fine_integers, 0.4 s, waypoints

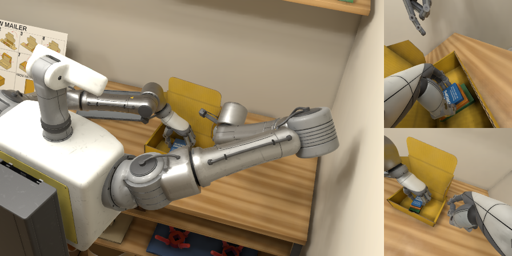R 539 -184 997, -23 24 -94, 97 10 -21, 0, tips 27 85 102, 31 119 131, 5 44 70, -11 41 63. L 607 -9 852, 0 0 -100, -24 97 0, 46, tips 14 -22 134, 25 -83 135, 6 -84 136, -11 -83 131. Base. Camera -522 -645 2111, 66 34 -67, 50 -86 6
53947,-18377,99727,-19113,-20577,-262,0,2724,8547,10183,3109,11851,13114,530,4367,7018,-1087,4072,6343,60678,-892,85216,-3782,31145,-4,4560,1385,-2172,13387,2486,-8314,13535,648,-8390,13559,-1131,-8290,13145,0,0,0

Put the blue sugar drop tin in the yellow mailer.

53952,-18366,99720,-19106,-20573,-265,0,2749,8535,10258,3105,11854,13112,567,4278,6990,-1081,4067,6365,60668,-850,85174,-3791,31152,-4,5296,1295,-1636,13402,2482,-8666,13544,651,-8713,13576,-1135,-8738,13143,21,2,2
